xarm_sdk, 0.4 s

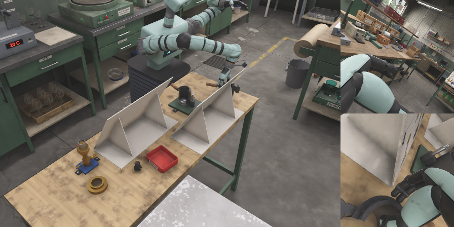R 593 -83 74, 3 19 -98, -16 -97 -20, 33, tips 13 17 104, 18 62 105, 4 62 105. L 421 297 391, 88 -43 -20, -45 -89 -6, 81, tips 13 10 103, 18 -89 104, 3 -89 105. Base. Camera 1299 -1374 1000, -52 59 -62, 75 66 0
right.set_servo_cartesian([593.3, -82.9, 74.4, -168.6, 0.1, -9.4])
right.set_gripper_position(343)
right.move_thumb(13.0, 16.6, 104.2)
right.move_index(17.7, 61.8, 105.3)
right.move_middle(3.8, 61.6, 105.4)
left.set_servo_cartesian([420.8, 296.8, 390.5, -163.0, -78.2, -43.4])
left.set_gripper_position(850)
left.move_thumb(12.7, 10.3, 103.3)
left.move_index(17.8, -89.0, 104.3)
left.move_middle(3.4, -89.5, 105.3)
base.move(0.0, 0.0, 0.0)

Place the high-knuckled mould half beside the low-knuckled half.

right.set_servo_cartesian([593.1, -83.0, 68.5, -168.6, 0.1, -9.3])
right.set_gripper_position(310)
right.move_thumb(13.0, 18.6, 104.2)
right.move_index(17.7, 58.8, 105.3)
right.move_middle(3.8, 58.6, 105.4)
base.move(0.0, 0.2, 0.0)
